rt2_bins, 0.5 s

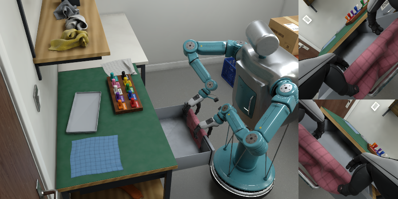R 433 -106 759, 10 1 -99, 99 7 10, 53, tips 15 13 124, 21 81 125, 5 81 125. L 434 77 744, 10 -1 -99, -99 8 -10, 54, tips 15 -13 125, 21 -81 125, 4 -81 125. Base. Camera 1032 1126 1901, -20 -77 -61, -97 25 1

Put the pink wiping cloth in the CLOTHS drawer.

0 125 128 133 126 142 126 112 128 128 128 128 128 128 128 128 128 125 128 142 129 142 129 112 128 128 128 128 128 128 128 128 128 128 128 128
